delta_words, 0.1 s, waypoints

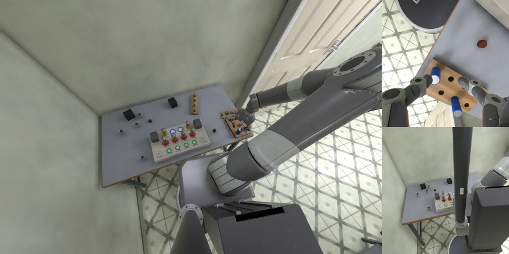R 337 789 447, -4 100 3, -75 -5 66, 51, tips 0 -38 176, 30 124 157, 0 36 178, -30 125 157. Camera 1727, 0 87 48, 100 0 0

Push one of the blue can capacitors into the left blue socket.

R right 35 down 27 away 2 tipright 1 open 1t500500500i500500500m500500500r500500500
